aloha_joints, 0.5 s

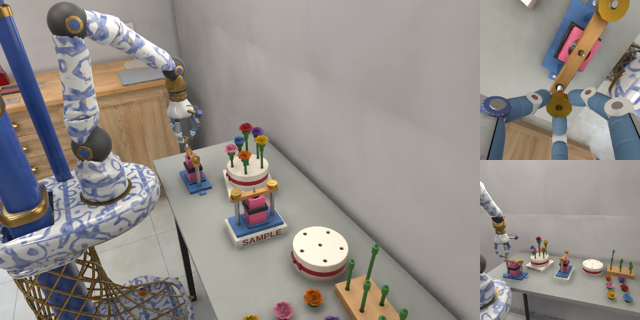R joints 29 0 42 131 0 50 -162, 357 70 150, 0 0 -100, -100 9 0, 23, tips 0 -21 146, 16 9 145, -17 9 146. Torso joints 536. Base. Camera 77 -1016 735, 35 77 -53, 90 -44 -5
[0.503, -0.004, 0.734, 2.278, 0.001, 0.866, -2.824, 0.16, 0.000, -0.021, 0.146, 0.016, 0.009, 0.145, -0.017, 0.009, 0.146, 0.536, 0.000, 0.000, 0.000]

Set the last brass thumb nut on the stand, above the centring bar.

[0.512, 0.005, 0.721, 2.285, -0.008, 0.851, -2.841, 0.06, -0.001, -0.007, 0.139, 0.003, 0.001, 0.138, -0.001, -0.002, 0.136, 0.536, 0.000, 0.000, 0.000]
